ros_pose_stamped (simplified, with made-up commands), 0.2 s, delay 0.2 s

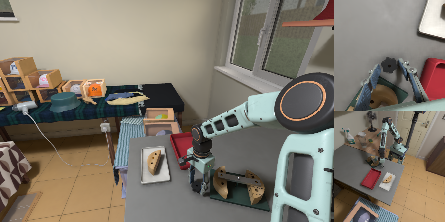R 489 32 996, 0 -1 -100, 78 63 0, 58. Base. Camera 12 140 1602, 89 5 -46, 6 -100 0
pose: {position: {x: 0.4894, y: 0.0325, z: 0.9955}, orientation: {x: 0.430, y: 0.903, z: -0.004, w: 0.004}}
gripper: {position: 0.0579}
base: {forward: 0.0000, left: 0.0000, turn_left: 0.000}

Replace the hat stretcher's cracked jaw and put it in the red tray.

pose: {position: {x: 0.4915, y: -0.0069, z: 1.0635}, orientation: {x: 0.516, y: 0.857, z: -0.002, w: 0.003}}
gripper: {position: 0.0469}
base: {forward: 0.0000, left: 0.0001, turn_left: 0.000}
